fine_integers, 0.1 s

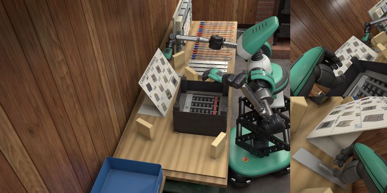R 714 -97 80, 12 8 -99, 12 99 9, 8, tips 16 37 122, 23 59 124, 6 60 124, -10 40 65, -21 39 59. L 362 362 316, 48 -33 -81, -67 46 -58, 22, tips 15 -28 124, 20 -66 125, 4 -66 125, -13 -66 122, -27 -68 109. Base. Camera 260 1755 1360, 26 -73 -63, -96 -25 -11
71398,-9749,7962,1833,30165,1256,762,1553,3692,12238,2317,5868,12413,604,6040,12380,-996,4050,6476,-2131,3905,5875,36223,36177,31635,-12758,24341,-7790,2218,1468,-2840,12441,2044,-6553,12504,366,-6564,12490,-1291,-6601,12194,-2705,-6764,10931,0,0,0

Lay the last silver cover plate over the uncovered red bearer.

71424,-9641,6918,1851,30167,1245,1847,1458,2988,12401,2328,6254,12505,584,6382,12533,-1025,4000,6651,-2095,3898,6037,36213,36147,31647,-12756,24341,-7788,2212,1435,-2822,12403,2021,-6525,12532,369,-6568,12487,-1294,-6597,12197,-2712,-6777,10933,2,2,-3
